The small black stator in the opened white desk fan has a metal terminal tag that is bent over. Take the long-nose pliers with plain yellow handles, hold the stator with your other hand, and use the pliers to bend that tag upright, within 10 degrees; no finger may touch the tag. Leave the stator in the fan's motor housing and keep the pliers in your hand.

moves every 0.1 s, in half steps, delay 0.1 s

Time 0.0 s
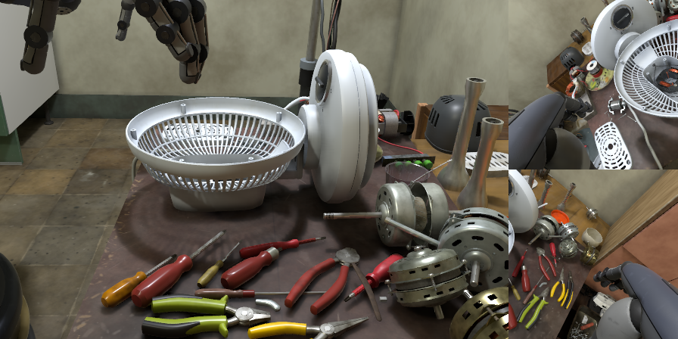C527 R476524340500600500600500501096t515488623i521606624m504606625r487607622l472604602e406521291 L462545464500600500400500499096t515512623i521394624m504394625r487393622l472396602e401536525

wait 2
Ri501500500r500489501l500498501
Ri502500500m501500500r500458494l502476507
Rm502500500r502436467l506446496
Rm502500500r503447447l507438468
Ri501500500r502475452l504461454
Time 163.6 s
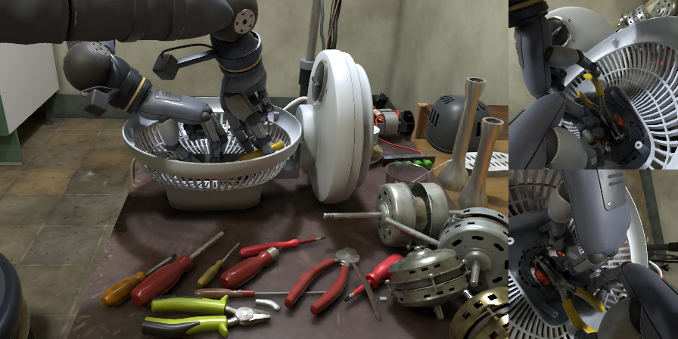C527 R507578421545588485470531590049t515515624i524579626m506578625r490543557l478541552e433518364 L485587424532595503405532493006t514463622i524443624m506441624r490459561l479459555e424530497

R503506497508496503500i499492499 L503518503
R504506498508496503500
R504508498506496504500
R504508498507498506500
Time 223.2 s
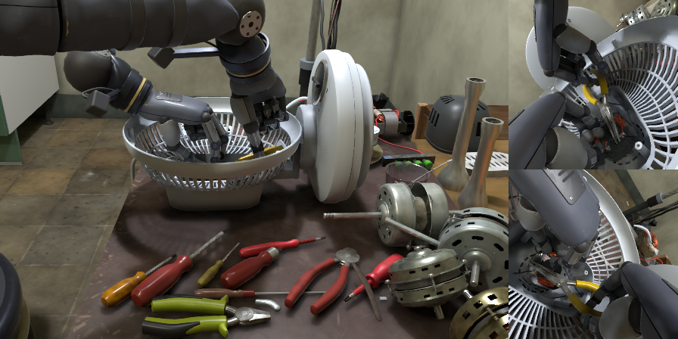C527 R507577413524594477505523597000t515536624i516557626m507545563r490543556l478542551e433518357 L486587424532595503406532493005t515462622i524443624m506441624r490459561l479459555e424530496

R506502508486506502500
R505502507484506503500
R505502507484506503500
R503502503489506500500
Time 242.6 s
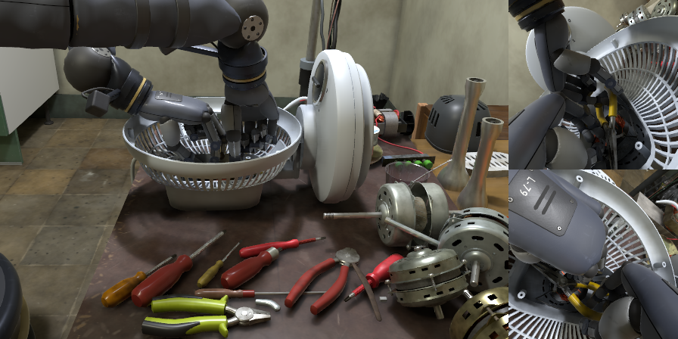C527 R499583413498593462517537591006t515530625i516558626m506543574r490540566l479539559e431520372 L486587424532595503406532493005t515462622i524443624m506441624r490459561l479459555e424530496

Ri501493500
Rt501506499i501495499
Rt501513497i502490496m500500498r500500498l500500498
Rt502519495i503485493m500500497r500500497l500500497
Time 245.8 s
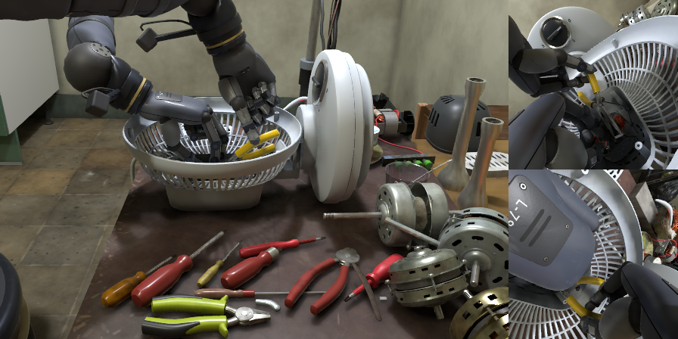C527 R506573417533573440526553580001t515533624i516554626m506546562r490543556l478542551e432514370 L486587424532595503406532493005t515462622i524443624m506441624r490459561l479459555e424530496

L499518503
hold
hold
hold
hold
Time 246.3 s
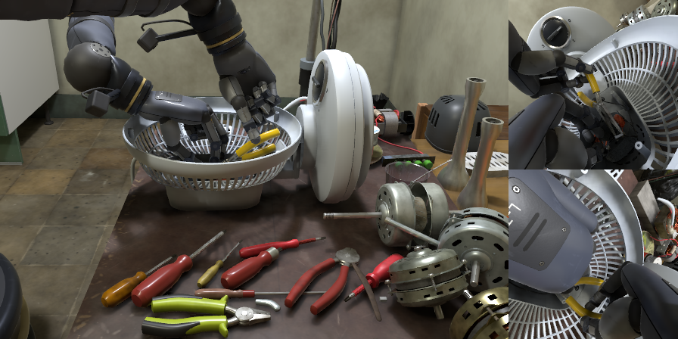C527 R506573417533573440527554580001t515533624i517554626m506546562r490543556l478542551e432514371 L486587424532595503406532493005t515462622i524443624m506441624r490459561l479459555e424529496

R503502497506498499500
R503502492515494500500
R503502488520494500500
R501502487522496501500
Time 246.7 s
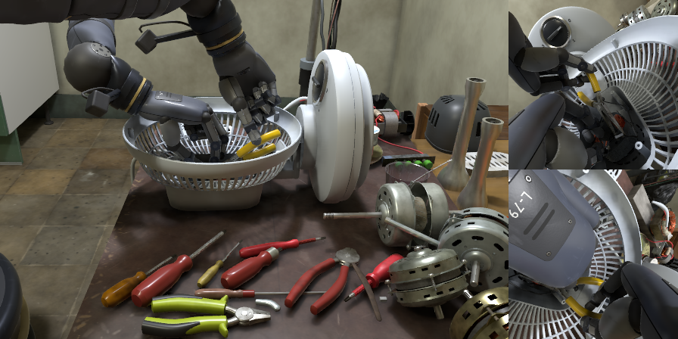C527 R506573416535578448524546585001t515533624i517554626m506546562r490543556l478542551e433514363 L486587424532595503406532493005t515462622i524443624m506441624r490459561l479459555e424529496

R501502487522496501500
R504504485521498504500
R505506487519500505500
R503508488517502504500
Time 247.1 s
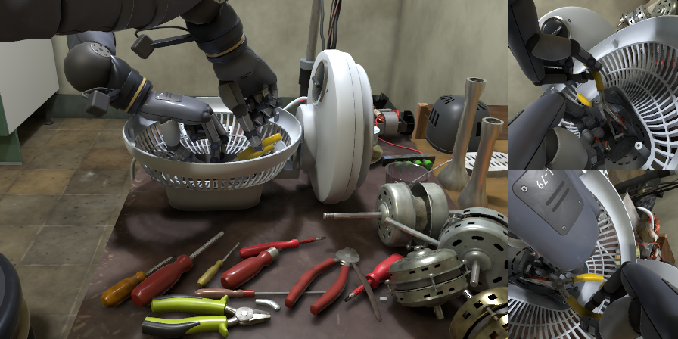C527 R506573414534585461522533592001t515533624i517554626m506546562r490543556l478542551e434517353 L486587424532595503406532493005t515462622i524443624m506441624r490459561l479459555e424529496

R504508490513502505500
R506508489509502507500
L499520503
hold
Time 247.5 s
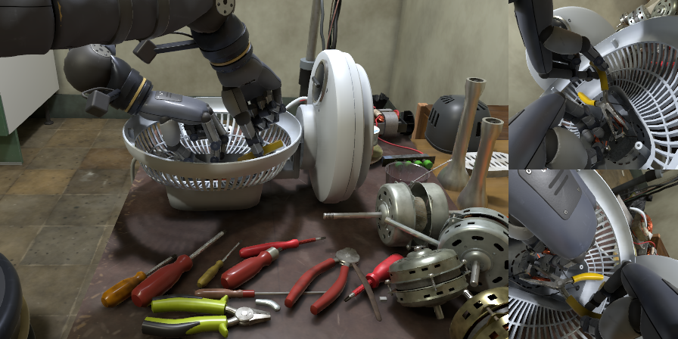C527 R507575412531589467522527594001t515533624i517554626m506546562r490543556l478542551e433519350 L486587424532595503406532493005t515462622i524443624m506441624r490459561l479459555e424529496

hold
R505506496510496502500
R506508489520492500500
R506510484524494501500
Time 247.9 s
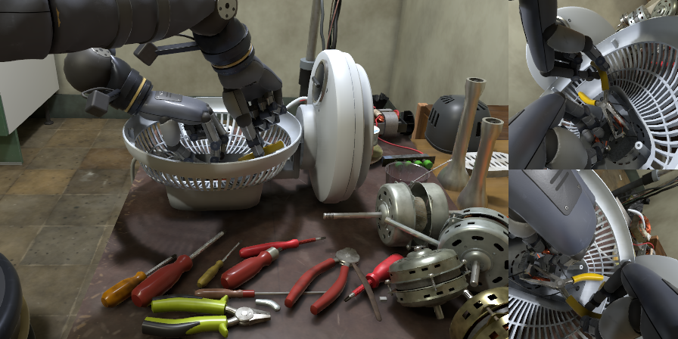C527 R507575411532591474520521596001t515533624i517554626m506546562r490543556l478542551e433521346 L486587424532595503406532493005t515462622i524443624m506441624r490459561l479459555e424529496

R503506486523498499500
R499506487517504499500
R497504488509508501500
R497502493498512501500
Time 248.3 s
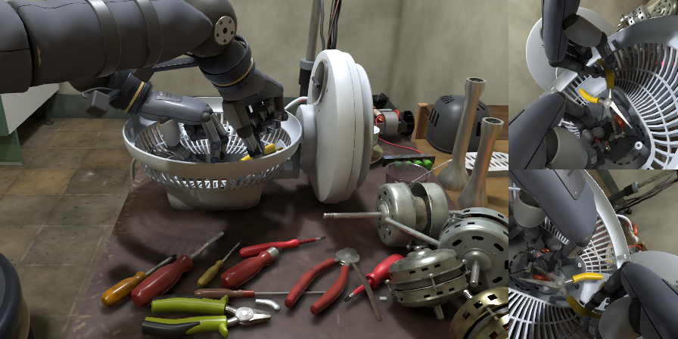C527 R507576409532593485521508597001t515534624i517554626m506546562r490543556l478542551e431524339 L486587424532595503406532493005t515462622i524443624m506441624r490459561l479459555e424529496

R500502496490514502500
R500500500482514503500
R500498504476514504500
R503498507477508503500
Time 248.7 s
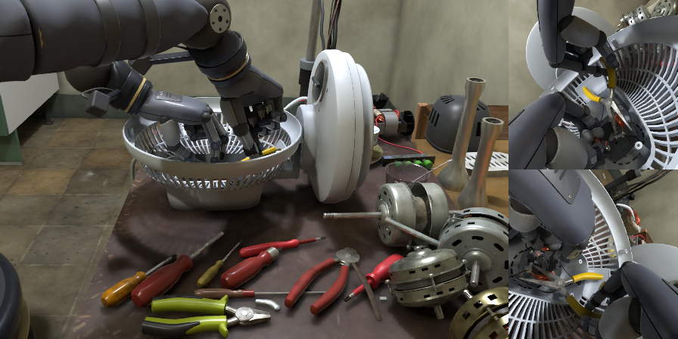C527 R506576408528591471531520593001t515533624i517554626m506546562r490543556l478542551e433521343 L486587424532595503406532493005t515462622i524443624m506441624r490459561l479459555e424529496

R505500511486500504500
R507502510493494503500
R507504510497490503500
R507504510497488503500
